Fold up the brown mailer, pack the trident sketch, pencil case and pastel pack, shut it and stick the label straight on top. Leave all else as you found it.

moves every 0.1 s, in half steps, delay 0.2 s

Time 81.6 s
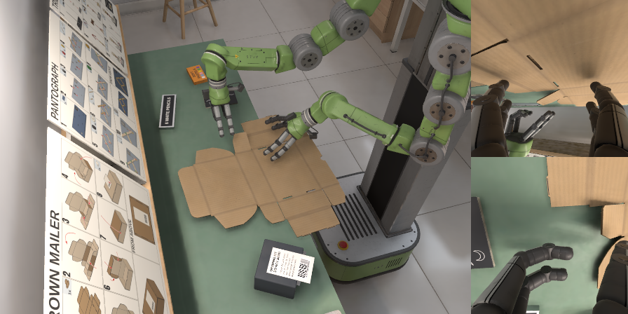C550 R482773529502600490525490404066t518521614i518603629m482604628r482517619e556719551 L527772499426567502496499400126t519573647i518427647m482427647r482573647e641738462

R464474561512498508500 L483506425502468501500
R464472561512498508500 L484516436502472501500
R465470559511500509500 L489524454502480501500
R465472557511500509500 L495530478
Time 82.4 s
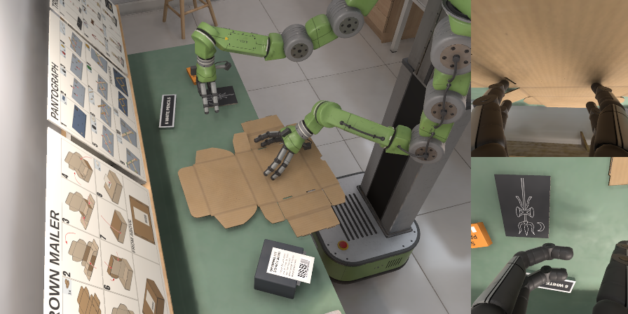C550 R468763551492600503527505404066t518521614i518603629m482604628r482517619e548713556 L522776482426566486520501402126t518576646i518427647m482427647r482573647e639739464

L465516525498504499500t501493502
L465514528t502492502
L467514527498504499500t502491503i500503501
L468514528498504499500t502491503
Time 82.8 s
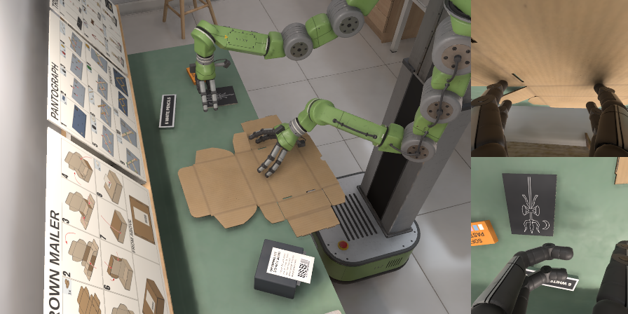C550 R467763551491600504527506404066t518521614i518603629m482604628r482517619e548713556 L515776487426567488517501401126t517577645i518425646m482427647r482573647e632739467

L469514527498504499500t502490503i500504501
L469514527t502490504i500505502
L473508522500504500500t502489504
L485490514t502489504i500506503
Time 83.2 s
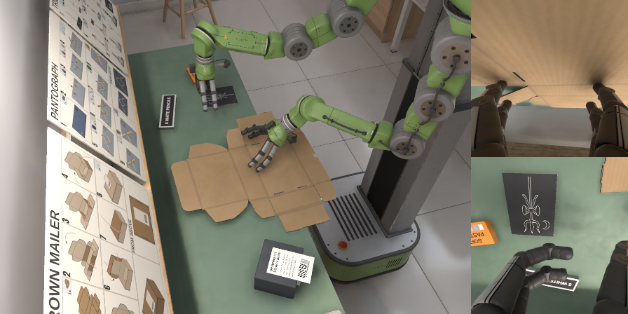C550 R467763551491600504527506404066t518521614i518603629m482604628r482517619e549713556 L508776493426567489515501401126t518576645i518424645m482427647r482573647e625739470

L505476507500504500500t502488504i500507503
L529468506500510503500i500503501
L552470507500516503500t499503499i500499499
L572478509499522504500t499507498i500497499
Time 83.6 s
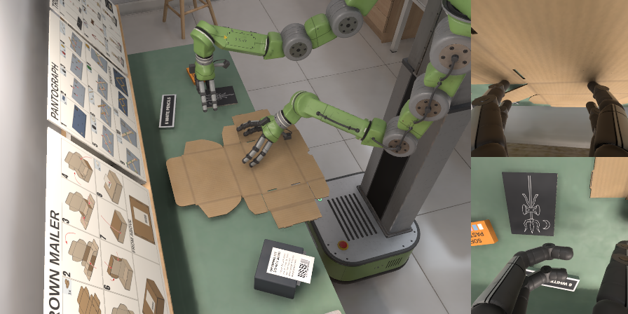C550 R467763551491600504527506404066t518521614i518603629m482604628r482517619e549713556 L507773495426567491513500401120t520566649i518430648m482427647r482573647e625739470

L579484509499524504500t499507498
L582490509499526504500
L567492507500522503500
L539496504499514502500
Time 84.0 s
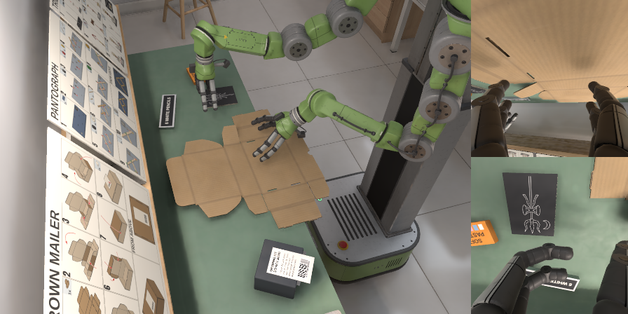C550 R467763551491600504527506404066t518521614i518603629m482604628r482517619e549713556 L521769497424565502497500400126t519572647i518427647m482427647r482573647e640738463

hold
L502500501
hold
hold
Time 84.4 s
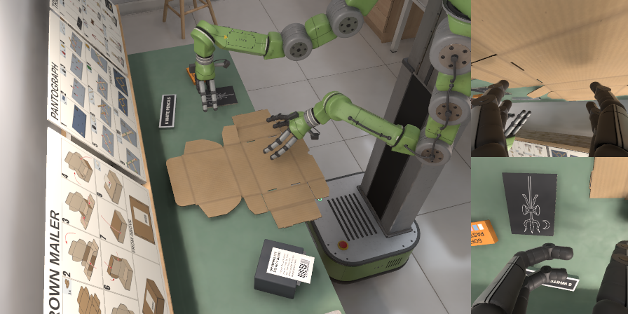C550 R467763551491600504527506404066t518521614i518603629m482604628r482517619e549713556 L527768498424564508489499401126t519573647i518427647m482427647r482573647e645738461

L490506484501486498500
L478512468503474497500
L468516460503470497500
L469516463503470497500
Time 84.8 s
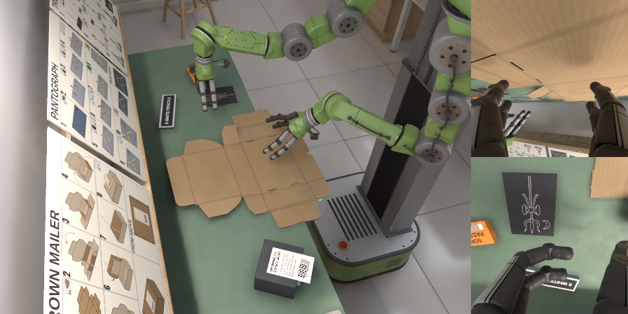C550 R467763551491600504527506404066t518521614i518603629m482604628r482517619e549713556 L526769496424565504495500400126t519573647i518427647m482427647r482573647e642738462

L475520471500476497500
L486526480500484497500
L495528490500492500500
L500526497
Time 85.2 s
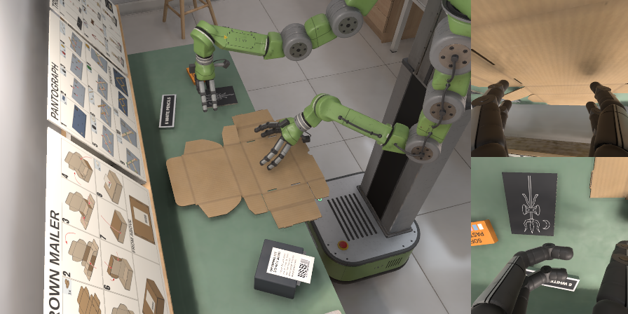C550 R467763551491600504527506404066t518521614i518603629m482604628r482517619e549713556 L520773489426567491513501401126t519573647i518427647m482427647r482573647e637739465

L495518506500500500500
L487516510
L478516513500502497500t501497501
L476516516t501495502
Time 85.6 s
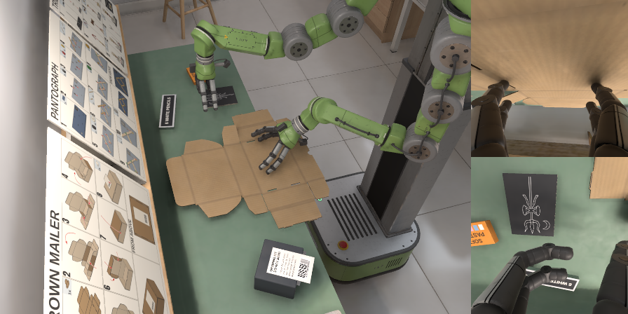C550 R468763551491599504527506404066t518521614i518603629m482604628r482517619e549713556 L518776489426566489515501401126t518577645i518427647m482427647r482573647e635739466

L476516516498504499500t502494502
L479516516
L479516516t502493502
L481516516498502499500t502492503
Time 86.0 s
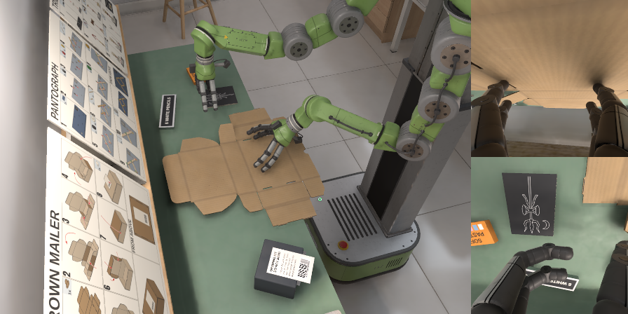C550 R467763551491600504527506404066t518521614i518603629m482604628r482517619e548713556 L514776492426566491514501401126t518577645i518427646m482427647r482573647e630739468

L488516511t502491503i500501500
hold
Lt502491503
Lt502490503i500502501
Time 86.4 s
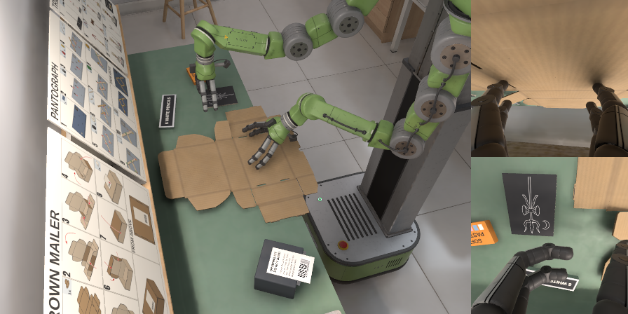C550 R467763551491600504527506404066t518521614i518603629m482604628r482517619e548713556 L510776494426567491513501401126t518576645i518426646m482427647r482573647e627739469

hold
L511516499t503489504
L517512499i500503502
L518496500
L520478501501504498500t503491503i500504502
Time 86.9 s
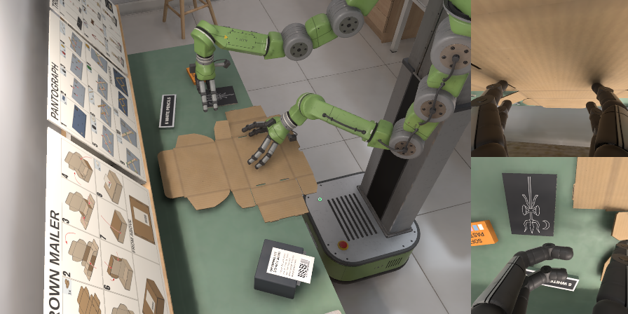C550 R467763551491600504527506404066t518521614i518603629m482604628r482517619e548713556 L511776494426566490513500401126t518574646i518425646m482427647r482573647e628739469

L536472510502514501500
L557476517502524504500t500502499i500500499
L571488521499530504500t498507497i500499499
L570492520498530506500t498508497
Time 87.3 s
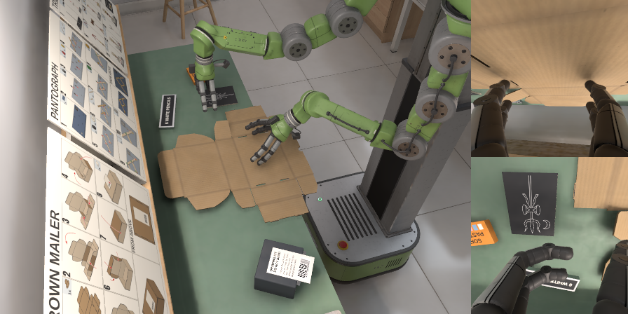C550 R467763551491600504527506404066t518521614i518603629m482604628r482517619e549713556 L516772495425567495507500400120t520564650i518429648m482427647r482573647e635739466

L544496514499522504500
L519498506
hold
L500500500
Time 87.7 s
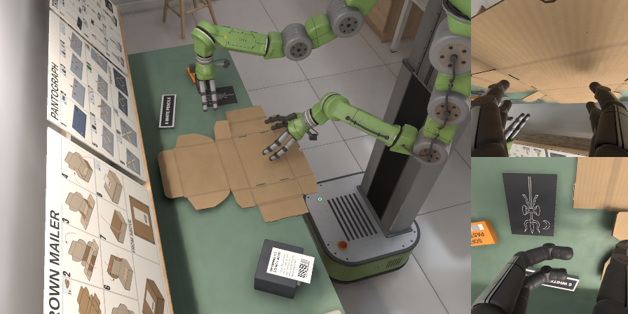C550 R467763551491600504527506404066t518521614i518603629m482604628r482517619e549713556 L527771499424564508489499401126t519572646i518428647m482427647r482573647e644738461

hold
hold
R495516506 L500514494
R485534511 L495526490
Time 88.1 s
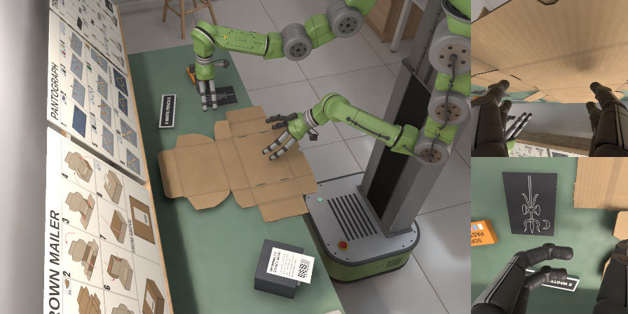C550 R467763551491600504527506404066t518521614i518603629m482604628r482517619e549713556 L527771499424564508489499401126t518573646i518428647m482427647r482573647e644738461

R487538510498502499500 L494526492500500503500
R492528503496502499500 L500516497499500504500
R499522502494500500500 L503508500499500507500
R503520500494500500500 L506506500498500509500
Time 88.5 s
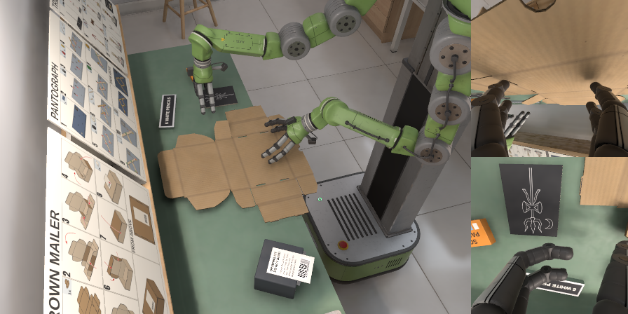C550 R464770553492600503526505404066t518521614i518603629m482604628r482517619e546712557 L526775498423563508489499401126t518573646i518428647m482427647r482573647e645738461

R504516498 L508506499495500515500
R503512497497500500500 L510508501493500518500
R500508497 L510508501492500522500
R501508498497500500500 L510506501490500523500
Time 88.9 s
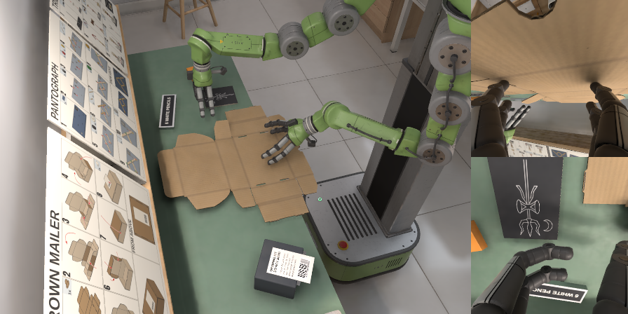C550 R464773553493600501526502404066t518521614i518603629m482604628r482517619e546713558 L526775498418557507490497401126t518573646i518427646m482427647r482573647e647737459

R503510497 L509506502490500523500
R504510495497500500500 L507506501490500521500
R503510497 L507506501490500521500
R504510493498500499500 L507508501490500521500
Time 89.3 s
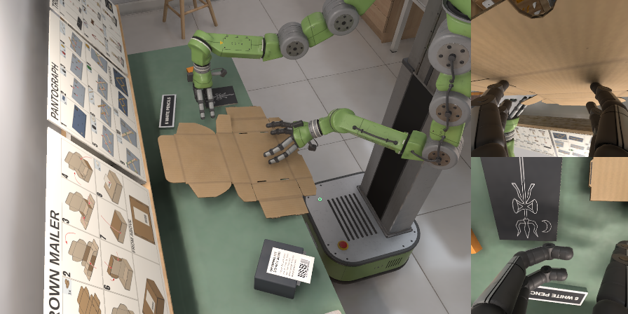C550 R465776552493600499526501404066t518521614i518603629m482604628r482517619e546713558 L528775499409542504491491401126t518573646i518427646m482427647r482573647e649737456

R508510472498500499500 L507506501493500515500t500500501
R514508449 Li500500501
R519508437
R520506436 Lt501499500
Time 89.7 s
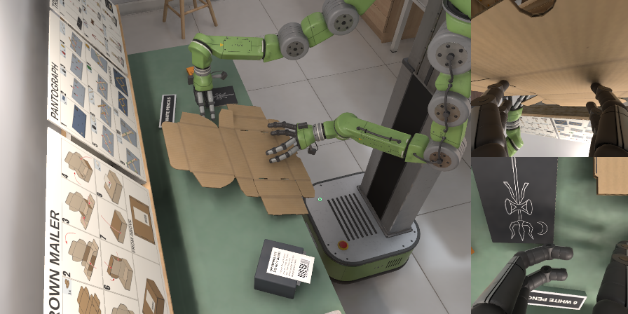C550 R465778548493600498526500404066t518521614i518603629m482604628r482517619e547714556 L528775499406533503492487401126t518574647i518427646m482427647r482573647e650736455

R518506439
R518506442 Lt501499500
R517506443 L500506500
R517504446 L500506500498500499500i500500499
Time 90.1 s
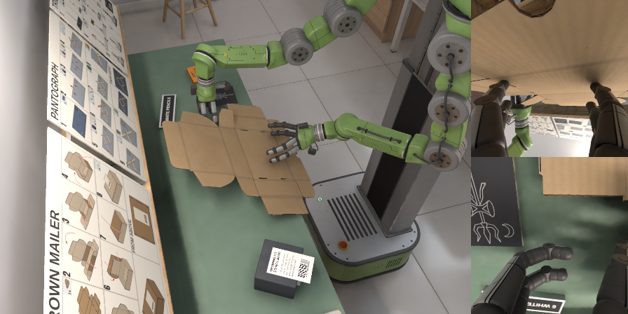C550 R469779536493600498526500403066t518521614i518603629m482604628r482517619e549715551 L528775499405532503492487401126t518573647i518427647m482427647r482573647e650736455

R511502465 L497504497505498491500
L491502495513496482500
Ri500505495 L488502495517492477500
R500500500m500501499 L485502495517490477500
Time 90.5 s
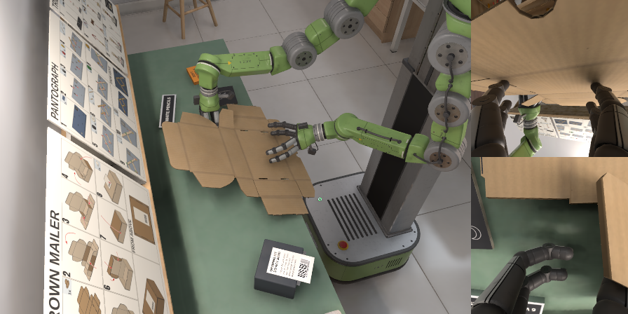C550 R472780527493600498526500403066t518521614i518603629m482604628r482517619e551716548 L528775498407538504492491401126t518574646i518427646m482427647r482573647e650737456

R500500500497500500500 L484506497514484480500t502497500
R501502498496500499500i500501499 L483508496513478482500t503496501
R501502498496500499500 L483512499511476483500
R501502498496498499500 L483514499513476482500
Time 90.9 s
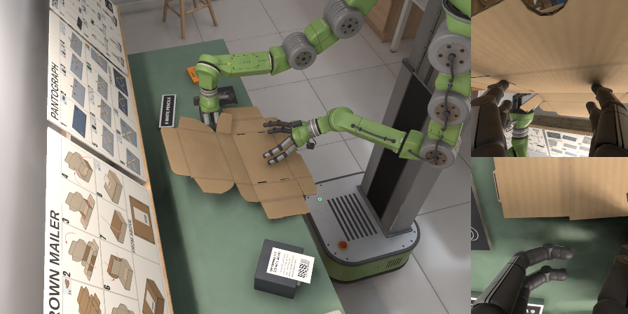C550 R471781527493600497526499403069t518521614i518606626m482604628r482517619e550716548 L525775498412548499500499400126t516575645i518427646m482427647r482573647e644738459

R501500498 L484518497510480479500t505495502
L488524495508484478500
R501496498497500500500 L491528495505486478500t505493503
L494532495505488478500t506492503i500502501
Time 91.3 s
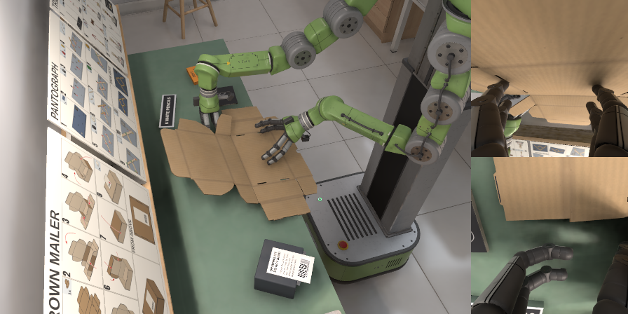C550 R471782527494600495526497404067t518521614i518604628m482604628r482517619e550716548 L521775498419558488515500401126t515576645i518426646m482427647r482573647e636739464

L498530496506492484500
Ri500502498m500500499 Lt507492503i500503502
Ri500504496 L500530497t507491503
Ri500504496 Lt508490504i500504503
